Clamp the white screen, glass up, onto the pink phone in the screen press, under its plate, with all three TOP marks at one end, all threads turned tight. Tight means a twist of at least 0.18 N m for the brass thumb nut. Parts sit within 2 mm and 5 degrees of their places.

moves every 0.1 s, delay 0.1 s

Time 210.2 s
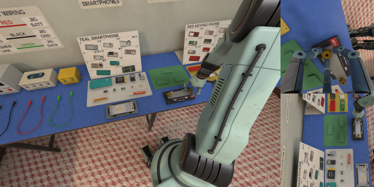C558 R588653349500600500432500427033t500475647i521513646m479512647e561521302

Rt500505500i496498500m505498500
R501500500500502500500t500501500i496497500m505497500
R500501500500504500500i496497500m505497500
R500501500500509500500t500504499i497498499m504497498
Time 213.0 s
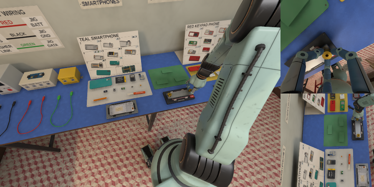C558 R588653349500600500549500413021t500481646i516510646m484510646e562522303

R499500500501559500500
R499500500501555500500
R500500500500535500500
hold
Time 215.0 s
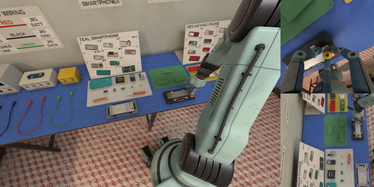C558 R588653349500600500573500432032t500476647i520512646m479513647e561522303

R500500500500443500500
R500500500500442500500
R500500500500444500500i501500500
R501500500500443500500
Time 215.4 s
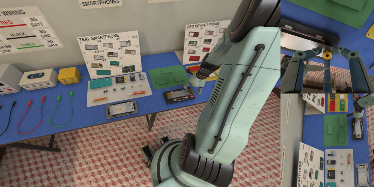C558 R588653349500600500599500512033t500475647i521512646m479512647e561522303

R500500500500443500500
R500500500500443500500
R500500500500443500500
R500500500500443499500
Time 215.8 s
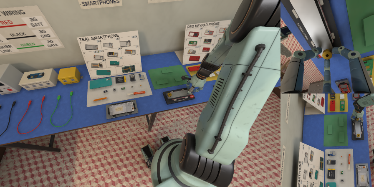C558 R588653349500600500556500583033t500475647i521512646m479512647e562522303

R500500500500442499500
R500500500499443500500
R500500500499443500500
R500500500500442500500
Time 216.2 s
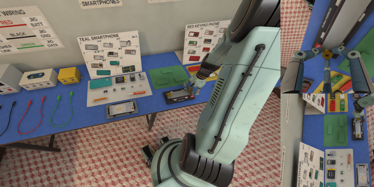C558 R588653349500600500473500596033t500475647i521512646m479512647e562522303

R500500500500442500500
R500500500500443499500
R500500500500443499500
R500500500499444500500
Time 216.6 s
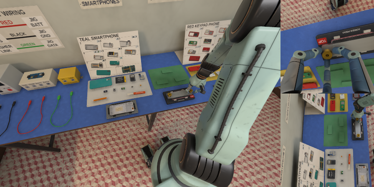C558 R588653349500600500409500541033t500475647i521512646m479512647e561522302

R500500500499447500500
R500500500500466500500
R500500500500487500500
hold
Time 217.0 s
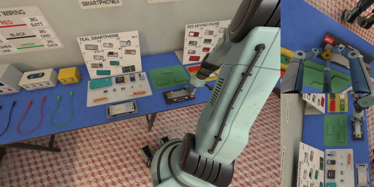C558 R588653349500600500402500480033t500475647i521512646m479512647e562522303

hold
R500500500500501500500t500505500i496498500m504498500
hold
R500500500500502500500t500505500m504498500
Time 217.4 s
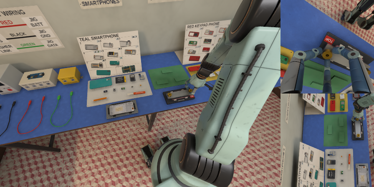C558 R588653349500600500402500480030t500478647i520511646m480511647e562522303

Rt500505500i496498500m505497500
R500500500500504500500t500501500i496498500m501500500
R500500500500509500500t500503499i497498499m504498498
R500500500501527500500t500510495i489494494m512493493
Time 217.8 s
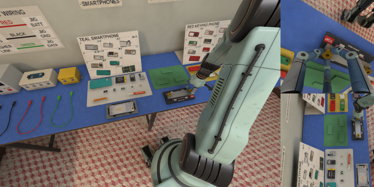C558 R588653349500600500401500486024t500480647i518510647m482511647e562522303

R500500500501547500500t500516492i482490489m519488489
R500500500500556500500t500514493i484492491m516489491
R499499500500557500500t500514493i482491490m517488490
R499499500500557500500t500516492i480490489m518488489
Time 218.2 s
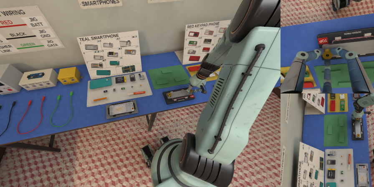C558 R588653349500600500415500552021t500482646i517509646m484510646e561522303

R500499500500556500500t500517492i479490488m520488488
R500499500500557501500
R499499500501557501500
R499499500501557500500
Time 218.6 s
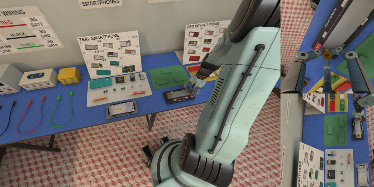C558 R588653349500600500484500599021t500482646i517509646m484509646e562522303

R499499501500557500500
R499499501500556500500
R500499501501555500500
R500499501501549500500
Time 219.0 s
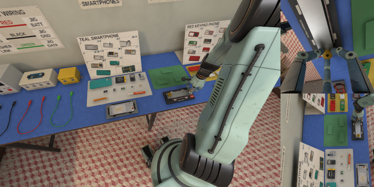C558 R588654349500600500564500577021t500482646i516509646m484509646e561522303

R500499501500543500500
R500499501500539500500
R500499501501539500500
R500499501501539500500
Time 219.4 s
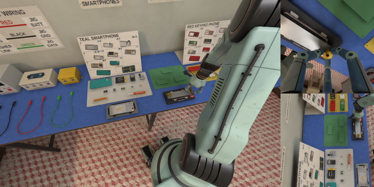C558 R588654349500600499597500522021t500482646i517508646m485510646e562522303

R500499502501540500500m518486489
R500499502500540500500
R501499502500539500500i477493488m516485489
R501500502501540500500
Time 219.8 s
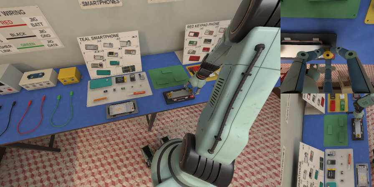C558 R588654349500600499593500464021t500482646i519506646m487512646e562522303

R501500500501537500500t500514493i479498490m512483490
R500499499500523500500t500515492i478500489m513479488
Rt500516492i476502489m512476488
R500499500500502500500i475503489m511475488
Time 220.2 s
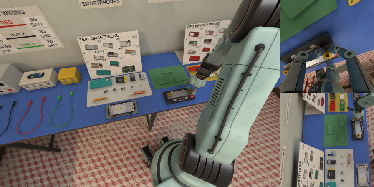C558 R588654349500600500570500429020t500483646i518502645m488515646e562522303

Ri475504489m511474488
hold
Rt501516492i475505489m510472488
R500499499t501516492i475506489m510472487
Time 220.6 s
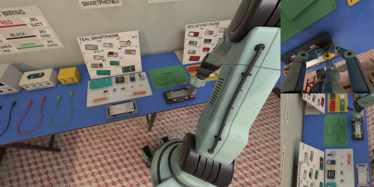C558 R588654349499600500570500429020t500483646i517503645m487514646e562522303

hold
R500499498
hold
hold
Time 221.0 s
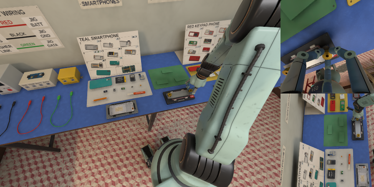C558 R588654349500600500570500429020t500483646i516504645m484511646e562522303

R499499498500507500500
R499499498500513500500
R499499498500515500500
R500499498500515500500
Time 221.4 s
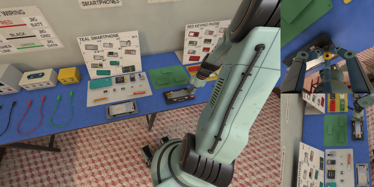C558 R588654349500600500562500421020t500483646i517504645m484511646e562522302

R500499498500510500500
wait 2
Rt501512494i481501492m514483490
Rt500504498i494500498m504494497
Rt500499500i501501500m499500500
R499497499t500497500i502503500m497501500
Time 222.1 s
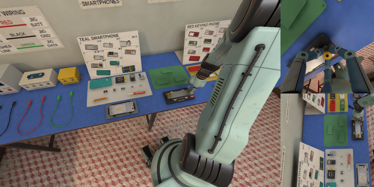C558 R588654349500600500554500416021t500482646i517503645m484511646e562522302

R499490499t500496500i503504500m495502500
R498483499500498500500t500491500i506508500m491504500
R488482497501484499500i506509500m493502500
R476485495504468497500t500495500i504507501m496501500
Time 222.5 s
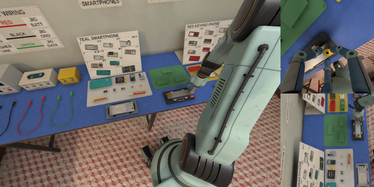C558 R588649349500600500554500416031t500477646i521507646m480513646e560520300

R470491493506455495500i501504501
R468497492508447493500
R469500492509444491500
R470500492509444490500
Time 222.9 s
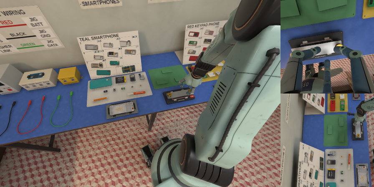C558 R576645346504599511593500464041t500472647i525514647m476514647e553514291

R469499492505443489500
R469499492500443489500
R469500494493442492500
R470502495488446494500
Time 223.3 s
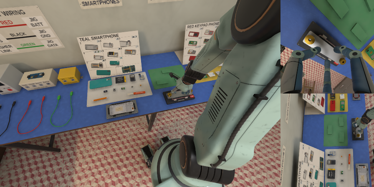C558 R562645343505597523587485547041t500472647i525514647m476514647e547510285

R474508496485459497500
R480514497485472500500
R489517499490486501500
R496517500496496501500
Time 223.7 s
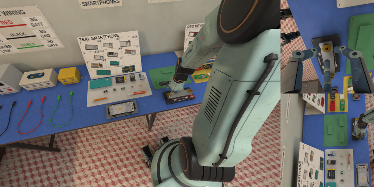C558 R551648341501600504540496591041t500472647i525514647m476514647e544513290

R500510500
R501503500
hold
hold
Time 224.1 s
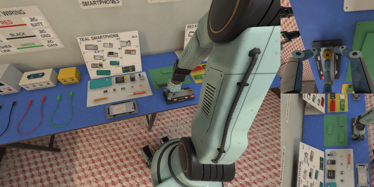C558 R550653340500600501537500593041t500472647i525514647m476514647e544516295

R500500500499500500500
hold
Rt500505500i495498500m504497500
R499500501500501500500
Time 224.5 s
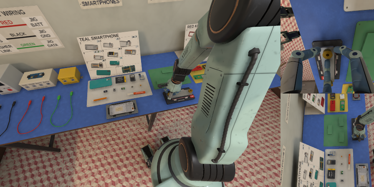C558 R550653340500600500537500593041t500472647i525514647m476514647e544516296

R499501501t500505500i495498500m504497500
R500501500500501500500t500505500i496497500m504498500
R500500500500503500500t500505500i496497500m504498500
R500500500500505500500t500505500i496497500m504498500
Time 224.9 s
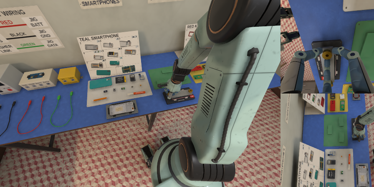C558 R550653341500600500538500593030t500478647i520512647m480511647e544516296

R500500500501514500500t500499500i495497500m504497500
R500500501501528500500t500499500i499500500m502499500
R500500501500537500500t500508497i491496496m508495496
R500500500500539500500t500515494i483492491m516491491
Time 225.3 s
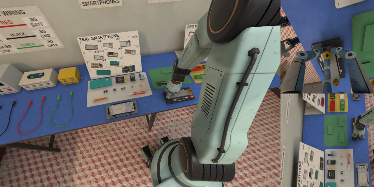C558 R550653341500600501559500581025t500479647i518509647m483510647e544516296

R500500499500539500500t500519491i478488486m521486486
R500500500500539500500t500512495i485492492m512488492
R500499500500539501500m510487493
R500499500500539500500t500514493i482492490m512485491
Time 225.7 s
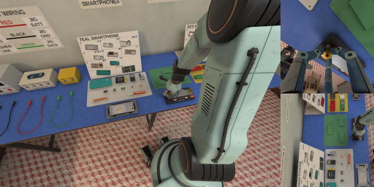C558 R550654341500600500594500534021t500482646i516508646m487513646e544516296

R500500500500539500500t500516493i480492489m514483490
R499499500500540500500t500517491i477491487m515482488
R500499500500539500500
R500499501501539500500t500517491m514481488
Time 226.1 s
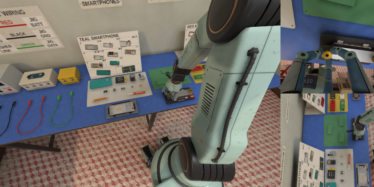C558 R550654341500600500597500476021t500481646i517507646m487513646e544516296

R500499501501531500500i477493487m513480489
R500499501500516500500
Ri475495487m511477489
hold
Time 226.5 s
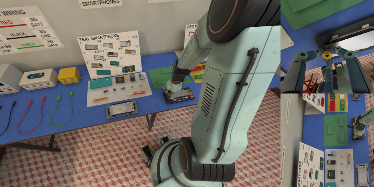C558 R550654341500600500579500438021t500481646i517505646m489515645e544516296

Ri477496488m511475488
R499499499500506500500
R499499499500516500500i478497488m511474487
R498499499500523500500
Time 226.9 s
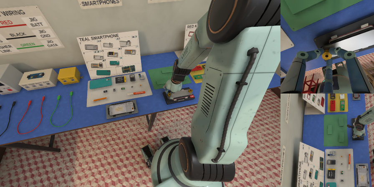C558 R550654341500600500576500435020t500482646i515505645m487515646e544516296

R498499499500525500500t501517491i478500489m510472487
R498499499500520500500
R498499499500510500500t501517491i477504490
Rt501516492i475504489m513475487
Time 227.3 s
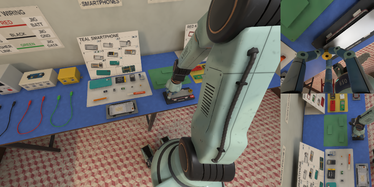C558 R550654341500600500552500414020t500483646i516503645m485512646e544516296

hold
Rt501516492i474505489
Rt500508496i486502495m509488494
R499499499500500500500t500499500i500499500m501500500
Rt500498500i502501500m498501500
R499499499500501500500t500496500i503503500m496501500
R500495499t500489500i509509500m490503500
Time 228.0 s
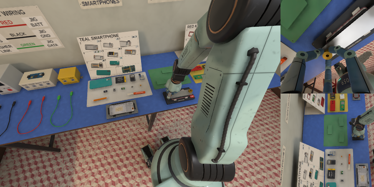C558 R550653341500600500550500414023t500481646i519502646m484513647e544516296

R500487500t500477501i521517500m480509500
R500474500503500500500t500478501i521519500m480509500
R500458499509500499500i513513500m486507500
R501449498516500499500i504506500
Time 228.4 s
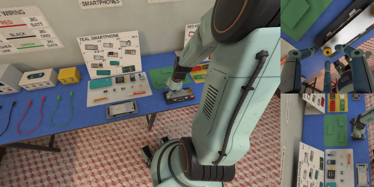C558 R550647341500600502550502413061t500461647i535517646m468520647e544513290

R500448497521499499500t500498500
R500455498520499499500m499500500
R500470499512500499500
R500484501505500500500
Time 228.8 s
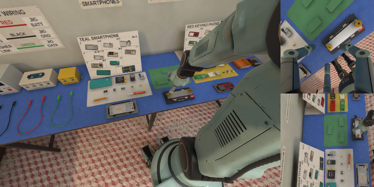C558 R550625341501596529551525417073t500456647i539523646m462523647e543504262

R500494502502500500500
hold
R500500500
hold
